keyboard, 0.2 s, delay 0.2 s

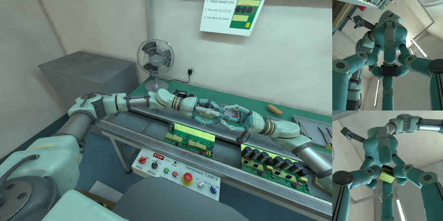R 221 339 345, -96 -12 25, -9 -72 -68, 19, tips 0 -20 147, 16 9 147, -13 7 146. L 212 345 348, 93 1 -38, 37 -26 89, 38, tips 0 27 146, 23 -13 146, -24 -13 146. Base. Head 22 42. Camera 680, 2 68 73, 100 -3 0

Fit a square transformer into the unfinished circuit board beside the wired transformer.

R> x15 L> a12 w5 z13 thumb 0 2 0 index 2 -1 0 middle -2 -1 0
